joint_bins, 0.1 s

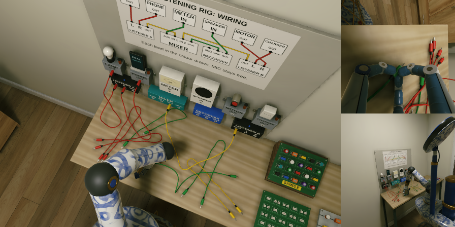R joints -41 38 -47 121 63 71 -99, 398 150 11, -21 52 -83, 64 71 29, 8, tips 0 -14 132, 8 4 130, -11 7 132. Torso joints 461. Base. Camera 199 -93 1282, 35 13 -93, 38 -92 1

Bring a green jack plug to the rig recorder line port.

120 122 121 128 121 122 140 0 128 129 127 128 128 128 128 127 127 128 128 128 128
